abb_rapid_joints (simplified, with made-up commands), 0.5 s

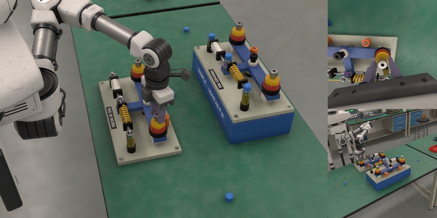R joints -69 108 83 134 72 82 -65, 576 -6 925, 0 0 -100, 1 -100 0, 33. Torso joints 590. Base. Camera 118 -864 1837, 36 65 -67, 87 -49 -1
MoveAbsJ [-68.9,108.2,83.2,134.1,72.0,82.2,-65.5], v10, fine, tool0;
g_MoveTo 33.4;
Set_torso [590.3];
Set_base [0.0,0.0,0.0];

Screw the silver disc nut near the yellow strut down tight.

MoveAbsJ [-68.8,108.2,83.2,134.3,72.2,82.2,-129.2], v10, fine, tool0;
Set_base [0.1,0.1,0.0];
